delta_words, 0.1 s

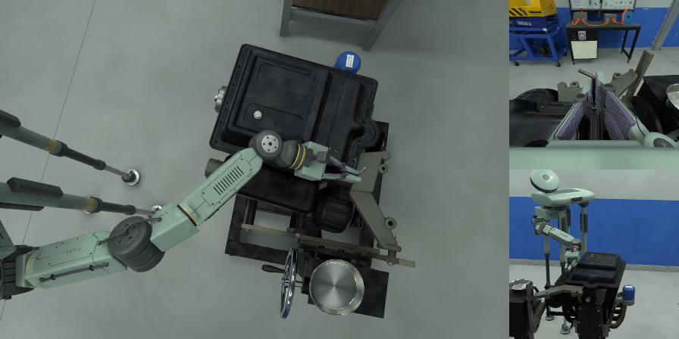R 249 868 133, 92 31 -24, -25 0 -97, 4. Camera 1885, 0 99 17, 100 0 0

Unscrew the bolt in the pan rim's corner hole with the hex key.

R down 2 tipaway 0 close 4
